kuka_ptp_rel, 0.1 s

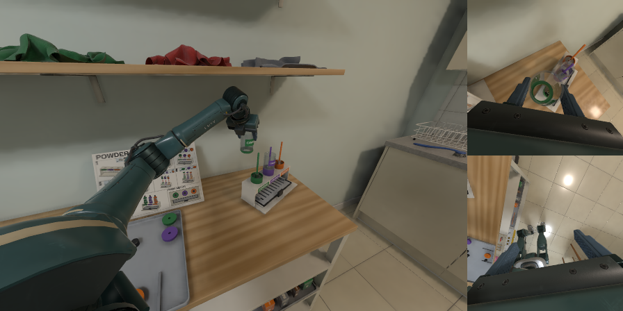R joints 155 38 -125 81 -44 109 -144, 404 -255 497, 0 0 -100, 0 -100 0, 110. L joints 83 46 -55 80 -126 86 35, 649 351 332, 63 12 -77, 19 -98 1, 57. Torso joints 414. Base. Head 34 27. Camera 105 52 553, 74 50 -45, 56 -83 0

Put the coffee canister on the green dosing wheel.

L: PTP_REL {A1 0.87, A2 -2.43, A3 -0.63, A4 -2.37, A5 -0.87, A6 0.08, A7 0.48}
L: GRIP(52.3)
